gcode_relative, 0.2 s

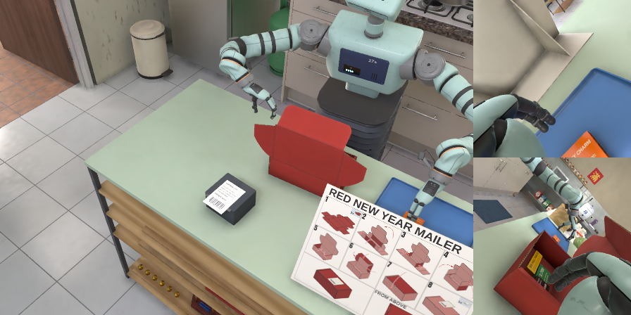R 549 -211 152, 3 20 -98, 12 97 20, 60, tips 12 3 104, 18 75 105, 4 76 105. L 637 355 63, 0 0 -100, -99 17 0, 65, tips 13 -1 104, 17 -78 105, 3 -79 105. Base. Camera 1605 275 1102, -61 -34 -71, -50 87 1

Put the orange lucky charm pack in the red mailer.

T1 G91 G1 X0.0 Y0.0 Z0.0 A0.0 B0.0 C0.0 S59.7
T2 G91 G1 X-1.3 Y0.3 Z-10.2 A0.0 B0.0 C0.0 S65.2
T2 M100 (middle) 0.0 1.2 0.0
